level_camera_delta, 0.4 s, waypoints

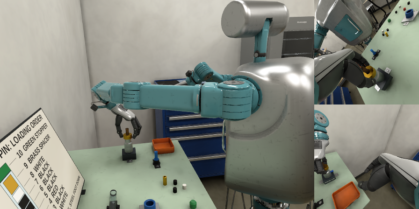R 48 299 1054, -42 84 -34, -63 0 78, 20, tips 15 22 124, 15 71 125, 6 43 74. L -144 388 924, 1 100 0, -98 1 19, 44, tips 15 -17 124, 21 -76 125, 4 -76 125. Base. Camera 493, -1 27 96, 100 4 0

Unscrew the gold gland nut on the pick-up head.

R499500500500500500501t500500500i500500500m500500499 L500500499500499500475t501485498i500510499m500505499 B500500500
